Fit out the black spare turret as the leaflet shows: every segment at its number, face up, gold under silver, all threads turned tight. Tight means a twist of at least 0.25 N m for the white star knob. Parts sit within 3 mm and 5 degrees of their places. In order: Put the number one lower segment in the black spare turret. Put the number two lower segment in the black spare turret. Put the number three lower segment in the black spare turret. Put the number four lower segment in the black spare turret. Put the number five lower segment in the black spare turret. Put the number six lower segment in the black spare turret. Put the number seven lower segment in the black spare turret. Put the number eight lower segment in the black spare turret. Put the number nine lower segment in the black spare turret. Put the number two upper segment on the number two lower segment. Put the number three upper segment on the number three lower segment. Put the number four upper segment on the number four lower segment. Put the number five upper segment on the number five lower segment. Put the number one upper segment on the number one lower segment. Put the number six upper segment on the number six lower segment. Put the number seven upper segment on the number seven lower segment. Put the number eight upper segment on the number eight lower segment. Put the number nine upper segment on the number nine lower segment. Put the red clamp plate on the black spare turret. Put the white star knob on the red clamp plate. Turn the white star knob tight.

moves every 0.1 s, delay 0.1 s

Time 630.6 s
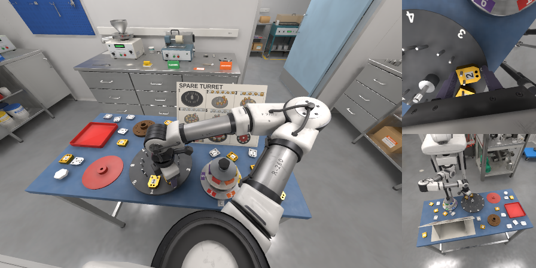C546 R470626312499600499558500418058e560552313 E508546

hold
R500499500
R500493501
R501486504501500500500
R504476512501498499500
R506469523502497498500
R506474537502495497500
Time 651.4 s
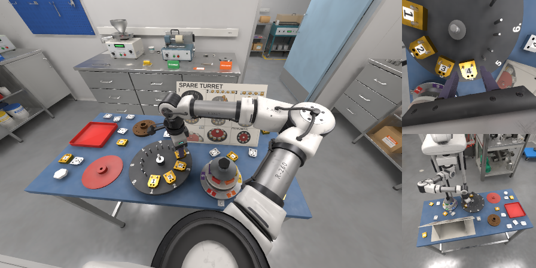C546 R475614340500600500458500591050e560551313 E508546

R454471500499505502500
R443485500499506503500
R436495500499507503500
R434499500499507503500
R433500500499507503500
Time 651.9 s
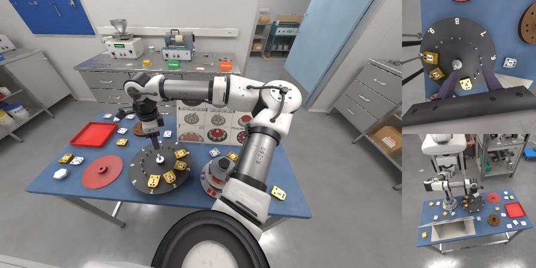C546 R447603340496600498468500595058e536545326 E508546

R433501500499507504500
R433501500499508504500
R433501501500508504500
R432501501500507504500
R433501501500507504500
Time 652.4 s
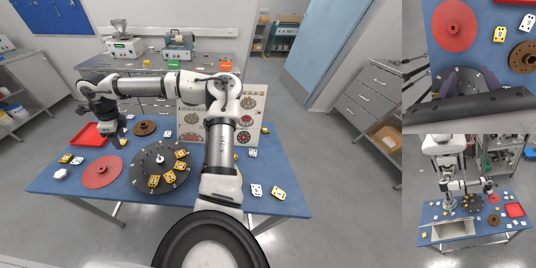C546 R412603340490599498481500598058e505546333 E508546

R433502501500507504500
R433503501500508504500
R433510502500508504500
R433518502501507504500
R433529502501507504500
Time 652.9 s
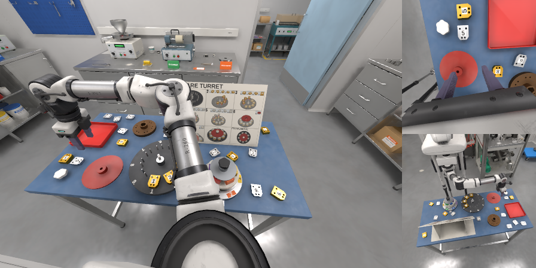C546 R376606340483599498494501600058e473552329 E508546

R433539502501508504500
R439543502501507504500
R448541501501506503500
R461533502501505503500
R474522502
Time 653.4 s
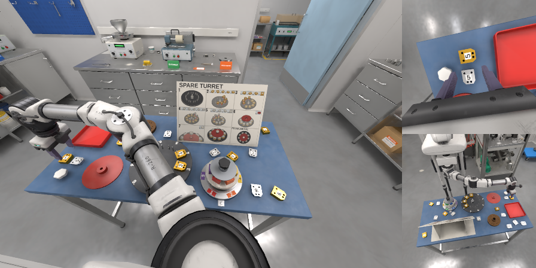C546 R345624339478598500506501600058e444568315 E508546

R486513503
hold
R499502501501501501500
hold
hold
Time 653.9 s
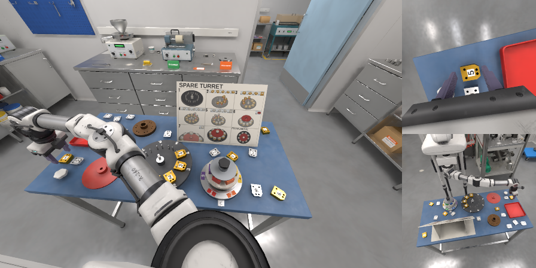C546 R339629340476597502508500600058e440570312 E508546

hold
R502505500
R504510500
R503513501
R501512501
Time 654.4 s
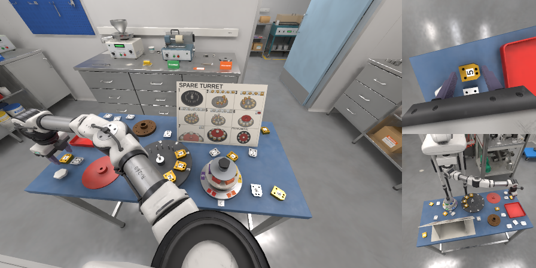C546 R340632340476597502508500600058e442571314 E508546

R500509500
R500505500500500500478
R500502500
R500501500
hold
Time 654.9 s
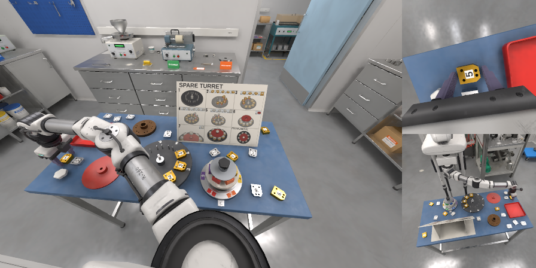C546 R340635340476597502508500600046e442573314 E508546

hold
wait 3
R500496500
R501491500
R506481500500501500500
R514473501
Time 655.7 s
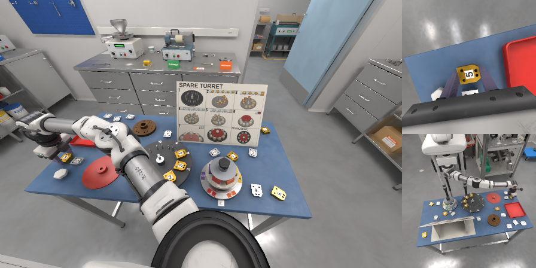C546 R341633340476597502509500600046e443571315 E508546

R527464502500502500500
R540461503500503500500
R554466504500504500500
R563474505499505499500
R568484505499505499500
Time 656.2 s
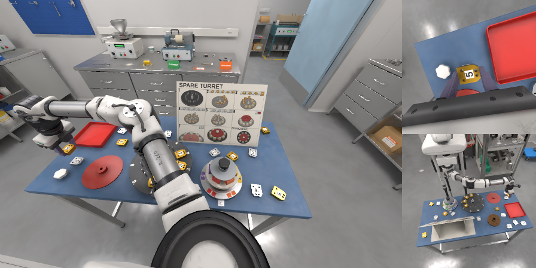C546 R361616341476597504514499599046e469556329 E508546

R569491505499505499500
R569496505500506500500
R568498505500506500500
R568500505499505500500
R568500505499505499500
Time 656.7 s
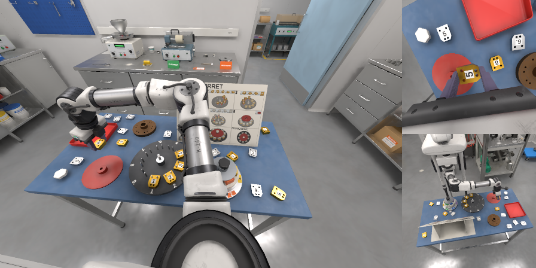C546 R396612344476597507524499597046e505549333 E508546

R568500505499505499500e565502493
R568499505500505500500e565509490
R568499506500505500500
R568499505500506500500
R567499505499506499500
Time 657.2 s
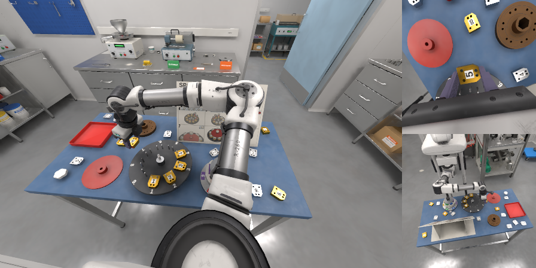C546 R432612347477597509533499594046e539550326 E508546

R566499505499505500500
R559501505500504500500
R549503504500504500500
R533506503
R520508502
